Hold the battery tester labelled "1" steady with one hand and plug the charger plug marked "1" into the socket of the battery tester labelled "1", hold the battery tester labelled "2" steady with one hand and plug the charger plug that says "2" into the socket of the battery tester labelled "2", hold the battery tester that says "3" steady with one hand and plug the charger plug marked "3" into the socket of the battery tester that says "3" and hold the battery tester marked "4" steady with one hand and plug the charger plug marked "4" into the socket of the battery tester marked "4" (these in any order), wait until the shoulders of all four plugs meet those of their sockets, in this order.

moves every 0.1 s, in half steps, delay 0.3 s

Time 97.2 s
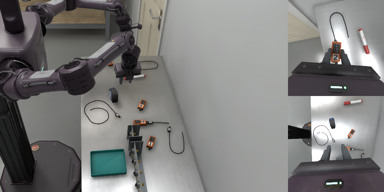C545 R506736502493596527596499529034e466661421 L512776617531595496488500401029e417705623

B498490545
B498489555
B498487564
B498486570
B497485573
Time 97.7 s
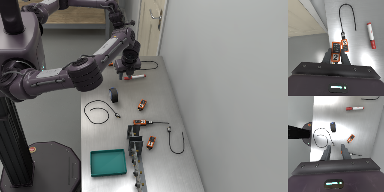C545 R504736511490596526593499538034e473661427 L500776626531595499498500400029e404705624

B497485573
B497486571
B498487566
B498488559
B498490548
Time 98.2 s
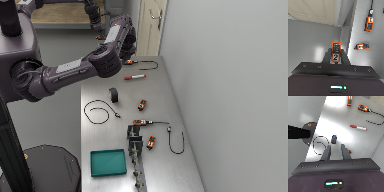C545 R496736535484596523579499561034e487661446 L461776646530595507524500403029e370705618

B498493536
B499495524
B500498510
hold
hold
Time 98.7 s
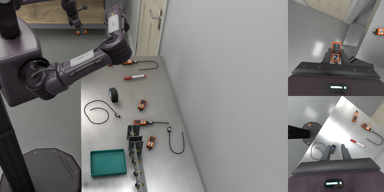C545 R485736552479596519565499576034e495661463 L428776653528595514544500410029e344705607

hold
hold
hold
L514500475500506500500
L534504453500514503500
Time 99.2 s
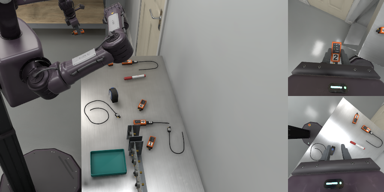C545 R484736554479596518564499577034e495661465 L426776653528595514545500411029e343705606

L550504432500520503500
L559502419500524503500
L561500413500524503500
L561498413499524501500
L561498413499526501500
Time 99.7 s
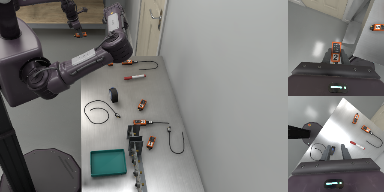C545 R484736553479596519564499577034e495661464 L432777645528595511537500407029e345707606

L563496414499526501500e557498505
L563496414499526501500e561494503
L560496414500524500500e561494501
L561498413500524500500e565490499
L560498414500526500500e568490496
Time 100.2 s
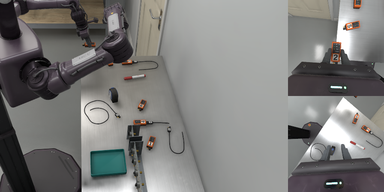C545 R484736553479596519564499577034e495661465 L450777621528596504513500401029e358709608

L561498413499526499500e572490491
L563498414499526499500e573490487
L562500416500526500500
L560504414499524499500
L560508414500524497500
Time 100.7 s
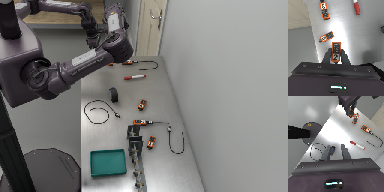C545 R484736553479596519564499577034e495661465 L467777598528596497489500401029e374706607

L559512416500524497500
L558522420500524497500
L554534425500524497500
L538542445498522496500
L519548469500516497500
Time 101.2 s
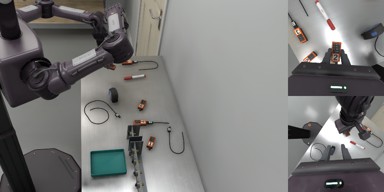C545 R484736553479596519564499577034e495661465 L484779575527596490466499406029e394707600

L506548487500508497500e513530482
L498542496e502530489
L496532499
L497522500
L499512499
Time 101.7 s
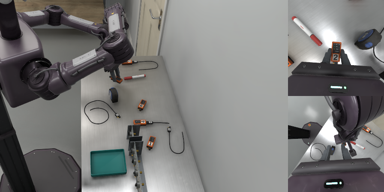C545 R484736553479596519564499577034e495661464 L494791563527595485450500413029e404713593

L497506497
L497502497
L497500500
hold
hold
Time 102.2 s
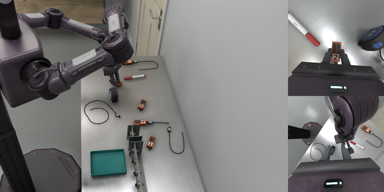C545 R484736553479596519564499577034e495661464 L493797563527595484450500413029e404716592

hold
hold
hold
L496498502
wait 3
L497498497500500500519
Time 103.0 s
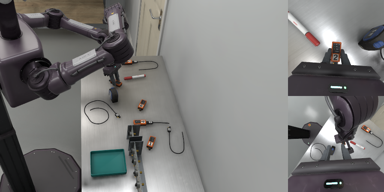C545 R484736553479596519564499577034e495661464 L493798563527595484450500413029e404716592

hold
hold
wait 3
L497490500
L492474503
L486456506
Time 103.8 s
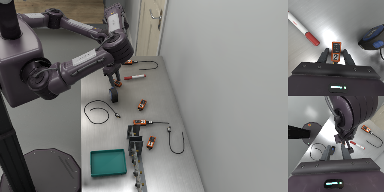C545 R484736553479596519564499577034e495661465 L493797563527595484450500413048e404716592

L481440510
L482442508499496499486
L489460503494490495500
L492470501488482489500
L489466501484476485500
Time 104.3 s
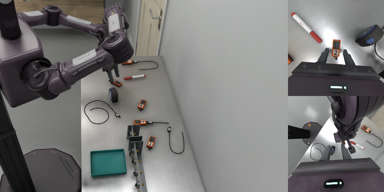C545 R484736553479596519564499577034e495661464 L491789565527595484450500413048e401712595

L486462501479474484500
L484462500479474484500
R506504490500502500500 L482464500478476486500
R525514474499508499500 L482466500476476484500
R546526460499514499500 L480466498475476486500
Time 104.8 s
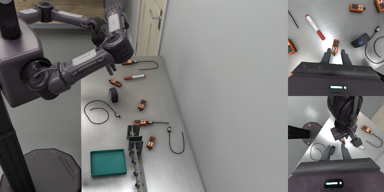C545 R484736553479596519564499577034e495661464 L488778566540589479466493406034e389713601

R561532447497518500500 L479466497474476487500
R570534439496520499500 L479466497472478486500
R570534436496520499500 L476468497472480486500
R569532438499520499500 L474468499472480486500
R569532438499520499500 L473468497472480486500
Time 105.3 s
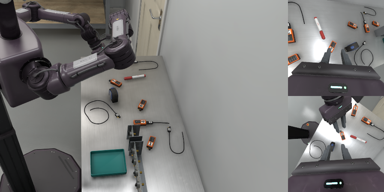C545 R493741546481596519571500571034e498664457 L483769566557577472487475404034e371717605

R570532439497520497500 L473470497471482488500
R571532438497520497500 L473470497470482489500
R571530438497520497500 L473470497468484488500
R569530438499520499500e501512474 L471470496468484488500
R569530438499520499500 L470472498468486488500
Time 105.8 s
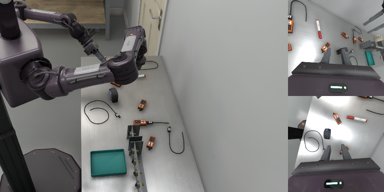C545 R515751527486597520584501554034e502670442 L475760566573559465501448415034e349718604

R570530439499520499500 L470470498467488489500
R571532438499520499500 L470470498467488489500
R570532439499520499500 L472470499467488489500
R569536441499520499500e507532493 L469472499465490488500
R567536442499520499500 L469470499465492488500
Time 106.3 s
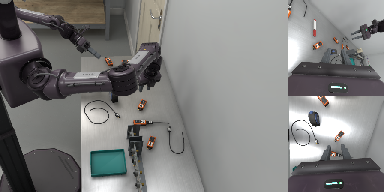C545 R533759512490597520592501539034e502674435 L468752565583541462505426433034e336715602

R567540442499522499500 L470470498464494489500
R567542442500522497500 L469468499464494489500
R563550447500520497500 L469468499464496489500
R561556452500520497500 L469468499464496489500
R548560467500518497500e508548524 L473472500468498491500
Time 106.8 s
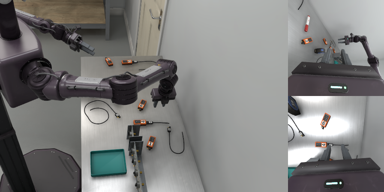C545 R552770496495598520598501520034e503681431 L460744565589519459502408461034e325708598

R529556483500514500500 L479476500475500492500
R512542495500510500500 L484482500483500493500
R503516500
hold
L497498497500500500500
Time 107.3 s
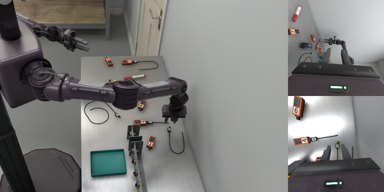C545 R567785485499598521600501503034e505691436 L453736565591499459495401491034e320703596

hold
hold
L499500501
R497498503 L499500501
hold
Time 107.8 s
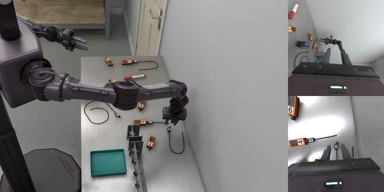C545 R568788485500598521600500501034e505692436 L452735565591496460493400495034e320702596

hold
hold
R496518499500504500500
R496536499500506500500
R497540503
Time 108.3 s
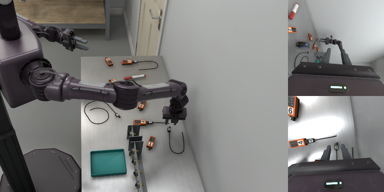C545 R568788486500598521600500501034e505692436 L452736565591496460493400495034e320702596

R498534506
R496526504
R496518504
R497510503
R497502500
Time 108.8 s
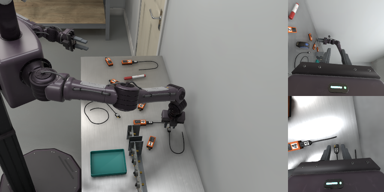C545 R567796486500598521600500498034e506697439 L453736565591496460493400495034e320702596

hold
R497502500500500500466 L500500500
hold
hold
hold
hold
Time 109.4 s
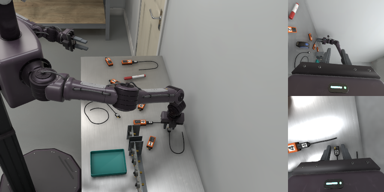C545 R567798487501598521600500498034e506698440 L452736565591496460493400495034e320703596

hold
hold
hold
R496500499
R496488499
R497472497
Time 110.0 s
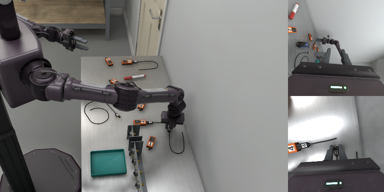C545 R568798487501598521600500498017e506698440 L452736565591496460493400495034e320703596

R498450493
R497434489
R498424485
R498420482
R498420482
R497420482
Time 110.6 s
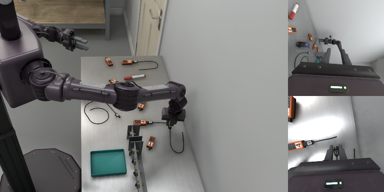C545 R567789486501598521600500498017e505693436 L453736565591496460493400495034e320702596

R497418482
R497418479
R497420479
R497426482
R497454489
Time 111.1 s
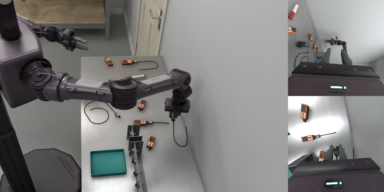C545 R567767481501598521600500498017e503683429 L453736565591496460493400495034e320703596

hold
hold
hold
hold
hold
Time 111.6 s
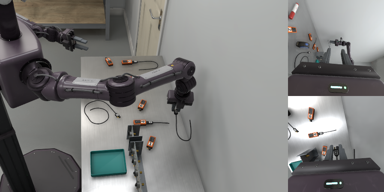C545 R567752478500598521600500498017e502678427 L452736565591496460493400495034e320703596

hold
hold
hold
R484484512506506502500 L505500497
R469470526512510508500 L512500492
R456458538519514514500e495492485 L516498491
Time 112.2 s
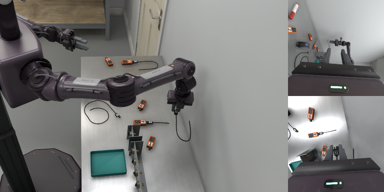C545 R567753478500598521600500498017e502678427 L452736565591496460493400495034e320703596

R448454547524516518500e492488479 L519498488
R444452552524518518500e492494476 L522498487
R441454555522518520500 L523500489
R440456556523516523500 L525498490
R440460556523514523500 L523498489
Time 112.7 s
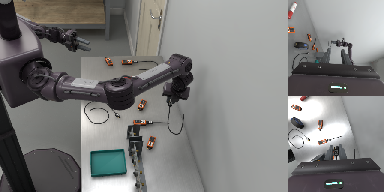C545 R559745486494594534599510489017e500676422 L457736563591496460493400495034e322707597

R438462555523516523500 L522500487
R437464553523516526500 L522498487
R437468556521514527500 L518498489
R435472558520512526500 L512498492
R437476559520512526500 L505500497
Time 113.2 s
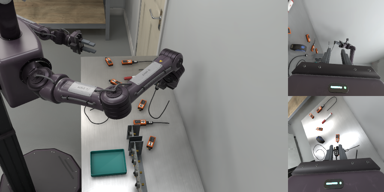C545 R543733501483582554592534478017e497680414 L464736560591496460493400495034e327715598

R434480559521512527500
R435484558520512529500
R435486558520510529500
R435490558519510527500
R435496558519510530500
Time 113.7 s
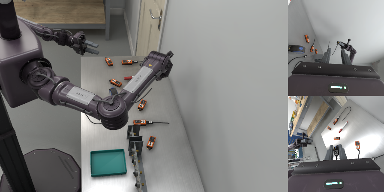C545 R526727517472565571577559476017e496686408 L467736559591496460493400495034e330718598

R435500558519508530500
R437504556519506530500 L499498499
R435508555519506530500e506520514
R438512555517506532500
R439518553517504532500
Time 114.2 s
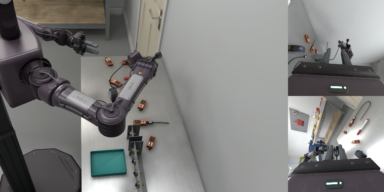C545 R509725533464543583555582482017e495693407 L467736559591496460493400495034e330718598

R441522552517502532500
R441524552517502532500
R443526549516502530500
R453524538511500526500
R465518528510498519500
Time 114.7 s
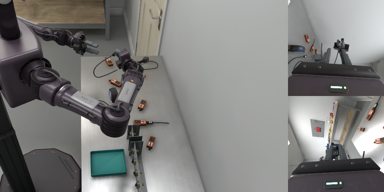C545 R492729549458517589528596495017e498701413 L467736559591496460493400495034e330718598

R480510514506500511500
hold
hold
hold
hold
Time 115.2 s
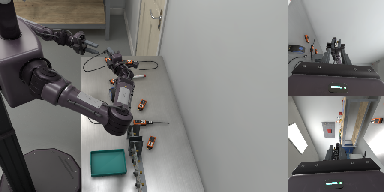C545 R481735559456498590507600505017e500712422 L467736559591496460493400495034e330718598

hold
hold
hold
R500498497
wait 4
L515498492
L530498484e536526505
L536498481499502501500
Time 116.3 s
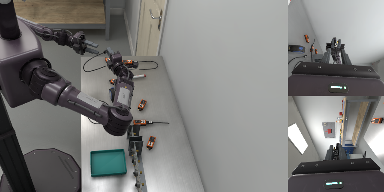C545 R481735558456498590507600505017e500712422 L467736559591496460493400495034e330718598

L533498484
R499498499 L525496487500500500500
L516498491
L507498493
L501498496
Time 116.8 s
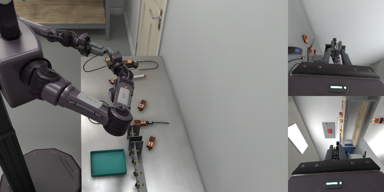C545 R482735558456498590507600505017e500712422 L475735556591496459494400495034e337724599

L499498499
L499498499500500500466
hold
hold
hold
hold
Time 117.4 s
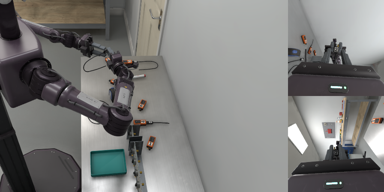C545 R482735558456498590507600505017e500712422 L477735554591496459494400495034e340726599

hold
R499500499500500500517
hold
hold
hold
hold
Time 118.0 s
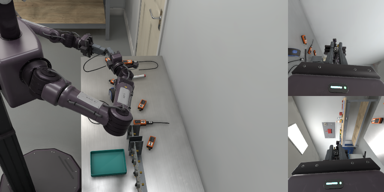C545 R482735558456498590507600505017e500712422 L477735554591496459494400495017e340726599

hold
R498498496
R505498486
R511498472
R517498456
R523500450500500497514 L497498500503500500500
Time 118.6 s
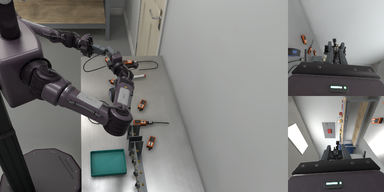C545 R482735558456498590507600505034e500712422 L477735554591496459494400495017e340726599

R517502459499498492500 L496492504510500501500
R510504474499496483500 L495486512519500503500
R510508480498494475500 L491482522527502505500
R516512479500492470500e503478497 L486482528534502506500
R520516480499490467500e504478501 L482486532537504509500
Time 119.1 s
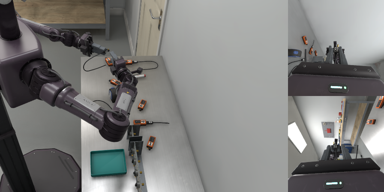C545 R487735547455502589514599505045e497708413 L477734556591500459495401488017e339723600

R520522483499490467500e508480509 L479490532537506509500
R519526490499490467500e509490516 L478498534536506508500
R520528496499488467500e510494519 L478506534536508508500
R517530499499488467500e513490525 L478514534536510508500
R516528503501488469500 L481522531536510508500
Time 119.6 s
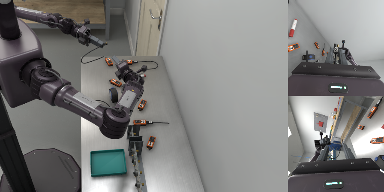C545 R492740543451515586539592506048e497703412 L473731564589519459500409458017e336714602

R516530506500486470500 L482528527536512508500
R513530506500486470500 L486534522534514506500
R513530506501484469500 L491540516533514508500
R512532508501484469500 L492542512535514509500
R510530509500484470500 L496542510535516509500
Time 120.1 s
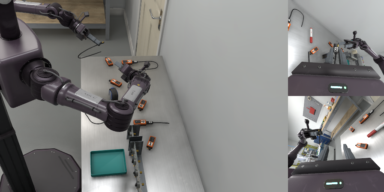C545 R498749544447531579565575514048e501700420 L468738573582541460499431428017e335708603

R510530509501482472500 L498542506533518508500
R509530511501480472500 L499544504532518509500
R509532511500480473500 L500544503532518509500
R508530512500480473500 L501542501529520510500
R506530511501480474500 L501542501529520510500
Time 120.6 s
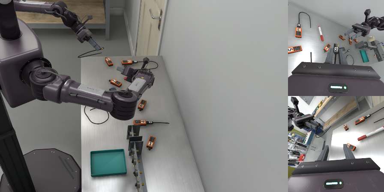C545 R501758547445546570580554528048e504696431 L467750576572559464491457410017e342709605

R505530510501480474500 L501544499529522510500
R505530510501478474500 L504542498529524510500
R503530511501476474500 L505540497528524511500
R502532513501476477500 L504540496526524513500
R502532513501476477500 L504540496526526513500
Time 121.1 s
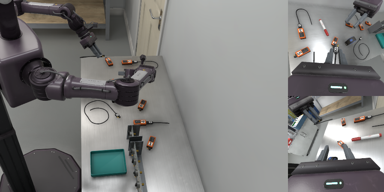C545 R504766550445558560583535543048e506693441 L468761576560573468476479405017e351711606

R501530511501476477500 L505540497525526511500
R499530510501476477500 L507540495519522509500
R498530509500474479500 L507538493513516506500
R495530509502472480500 L507538493507508504500
R494530510502472480500 L509536492
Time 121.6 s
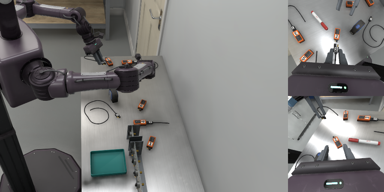C545 R505775554446569548577517562048e505690455 L470773576544586475455497411017e365712607

R489532509500472482500e482512556 L511536491
R488528508499474483500e485518550 L512534492
R489524503499478486500 L509530492
R490518502499482489500 L507522493
R493510499501490493500 L501510496
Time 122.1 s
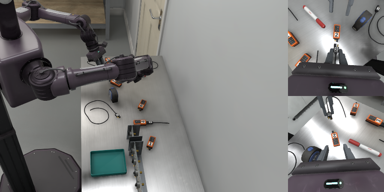C545 R503784557448578535559503581048e502689470 L473784574541588476450500413017e372715605

L500502497
R500498497500500500500
hold
L499498499
hold
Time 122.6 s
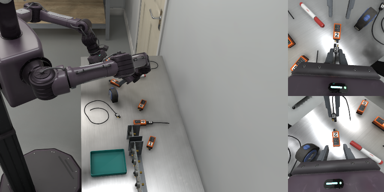C545 R502787558450582529550500587048e500690476 L475788573541588476450500413017e374717604

hold
R497498497
R497498495 L498496496
hold
hold
hold
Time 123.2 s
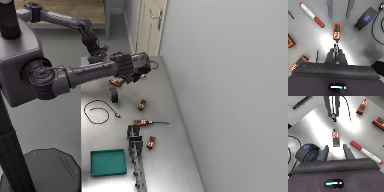C545 R502788558450582529550500587048e500690476 L475788573541588476450500413017e374717604

R490514505500498500500 L500514500501500501500
R485530511 L500530500
R482534511 L501534499
R481528510 L503530497
R483522507 L505524494
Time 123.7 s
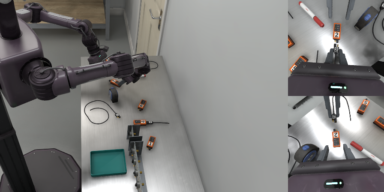C545 R501790558450582528549500587048e499691476 L475790573541588477450500413017e374718604

R487516502 L502520494
R492506501 L501510496
hold
hold
R500498497500500500460
